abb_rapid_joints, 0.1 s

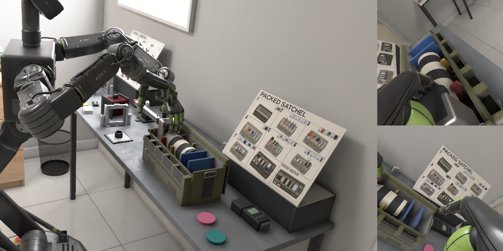R joints 114 86 -81 120 88 -75 27, 424 -349 369, 16 3 -99, 97 17 17, 96, tips 15 -9 124, 24 100 126, 6 103 126, -10 40 66, -21 39 60. L joints 105 8 -125 66 -31 40 131, 554 -55 164, -2 0 -100, -20 98 0, 57, tips 15 -8 124, 21 -81 125, 4 -79 125, -12 -83 122, -27 -87 110. Torso joints 429. Base. Camera 134 -1531 814, 30 87 -38, 95 -28 12
T_ROB_R: MoveAbsJ [114.1,85.8,-81.2,120.3,87.9,-75.2,26.7], vmax, fine, tool0;
T_ROB_R: g_MoveTo 95.7;
T_ROB_R: Set_thumb [15.3,-9.1,123.6];
T_ROB_R: Set_index [23.6,100.2,126.1];
T_ROB_R: Set_middle [6.3,103.1,125.6];
T_ROB_R: Set_ring [-10.2,40.5,65.6];
T_ROB_R: Set_little [-21.3,39.1,59.5];
T_ROB_L: MoveAbsJ [105.2,7.9,-124.5,65.8,-31.2,39.7,131.1], vmax, fine, tool0;
T_ROB_L: g_MoveTo 57.0;
T_ROB_L: Set_thumb [15.1,-8.0,124.2];
T_ROB_L: Set_index [21.0,-81.3,125.5];
T_ROB_L: Set_middle [4.4,-78.7,125.4];
T_ROB_L: Set_ring [-12.5,-83.2,121.6];
T_ROB_L: Set_little [-27.2,-86.8,109.9];
Set_torso [428.7];
Set_base [0.0,0.0,0.0];

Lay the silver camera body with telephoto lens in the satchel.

T_ROB_R: MoveAbsJ [114.0,85.8,-81.3,120.3,87.8,-75.2,26.7], vmax, fine, tool0;
T_ROB_R: g_MoveTo 95.9;
T_ROB_R: Set_thumb [15.2,-9.2,123.6];
T_ROB_R: Set_index [23.8,103.1,124.7];
T_ROB_R: Set_ring [-10.3,40.6,65.1];
T_ROB_R: Set_little [-21.0,39.0,59.4];
T_ROB_L: MoveAbsJ [105.1,7.9,-124.7,66.0,-31.2,39.2,131.4], vmax, fine, tool0;
T_ROB_L: g_MoveTo 43.0;
T_ROB_L: Set_thumb [15.5,-18.5,123.2];
T_ROB_L: Set_index [20.9,-76.3,125.0];
T_ROB_L: Set_middle [4.4,-76.2,125.3];
T_ROB_L: Set_ring [-12.5,-82.6,121.6];
T_ROB_L: Set_little [-27.4,-88.0,109.6];
Set_base [0.1,0.0,0.0];
